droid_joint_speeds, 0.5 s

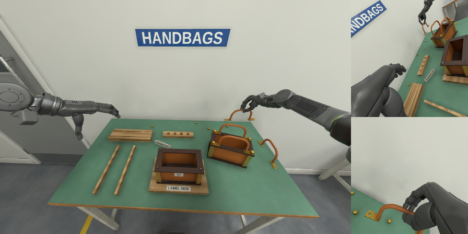R joints 98 45 -110 47 130 -31 -14, 710 -388 1007, 24 27 -93, 97 3 25, 6, tips 15 35 124, 24 56 125, 6 57 125, -10 42 56, -22 42 51. L joints 123 84 -106 114 112 -57 -17, 418 309 1103, 12 -13 -98, -70 70 -17, 96, tips 16 25 115, 21 -120 115, 4 -120 117, -13 -121 113, -28 -116 93. Torso joints 304. Base. Camera 96 4 1409, 79 4 -61, 4 -100 0

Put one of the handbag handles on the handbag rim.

[0.61, 0.11, -0.39, 0.62, -0.39, 0.00, 0.75, 1.00, 0.000, 0.000, 0.000, 0.000, 0.000, 0.000, 0.000, 0.000, 0.000, 0.000, 0.000, 0.000, 0.000, 0.000, 0.000, 0.00, 0.00, 0.00, 0.00, 0.00, 0.00, 0.00, 0.00, 0.000, 0.000, 0.000, 0.000, 0.000, 0.000, 0.000, 0.000, 0.000, 0.000, 0.000, 0.000, 0.000, 0.000, 0.000, -0.001, 0.000, 0.000, 0.000]
